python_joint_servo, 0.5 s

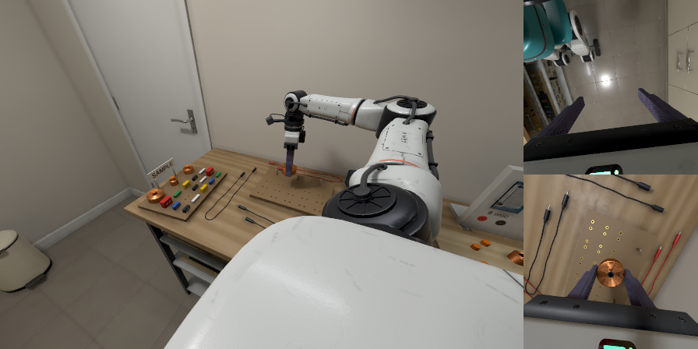R joints 62 106 -65 83 -82 89 -34, 269 -668 970, 0 1 -100, 23 -97 -1, 61. L joints 144 77 -102 126 125 -115 55, 270 330 1143, 0 0 -100, 0 100 0, 128. Torso joints 370. Base. Head -64 35. Camera 109 -80 1357, 36 -74 -57, -90 -44 0
right.servo_j([1.086, 1.841, -1.137, 1.455, -1.439, 1.556, -0.595])
right.gripper.move(0.061)
left.servo_j([2.518, 1.350, -1.782, 2.192, 2.188, -2.011, 0.962])
left.gripper.move(0.128)
torso.move(0.370)
base.move(0.000, 0.000, 0.000)
head.move(-1.121, 0.607)

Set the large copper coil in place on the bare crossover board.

right.servo_j([1.101, 1.545, -0.970, 1.031, -1.651, 1.672, -0.597])
right.gripper.move(0.051)
left.servo_j([2.518, 1.352, -1.782, 2.192, 2.187, -2.012, 0.961])
head.move(-1.119, 0.607)
